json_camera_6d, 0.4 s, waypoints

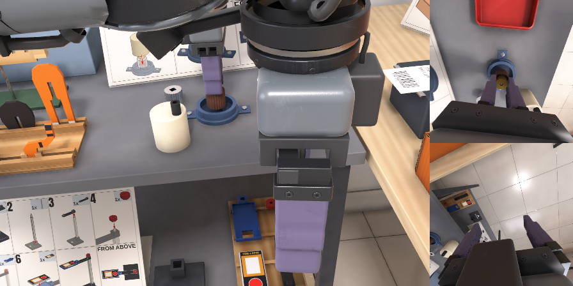R 61 43 317, 8 80 60, -12 60 -79, 94. L -1 -105 716, 9 79 60, -7 61 -79, 24. Base. Camera 409, -8 -80 -60
{"right": {"position": [0.061, 0.043, 0.317], "rotation": [0.990, 0.004, -0.143, -0.116, 0.605, -0.788], "gripper": 0.094}, "left": {"position": [-0.001, -0.105, 0.716], "rotation": [0.994, -0.029, -0.110, -0.070, 0.607, -0.791], "gripper": 0.024}, "base": [0.000, 0.000, 0.000]}

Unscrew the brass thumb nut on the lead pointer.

{"right": {"position": [0.061, 0.043, 0.317], "rotation": [0.990, 0.004, -0.143, -0.116, 0.605, -0.788], "gripper": 0.094}, "left": {"position": [0.000, -0.105, 0.715], "rotation": [0.968, -0.211, 0.138, 0.236, 0.564, -0.791], "gripper": 0.000}, "base": [0.000, 0.000, 0.000]}
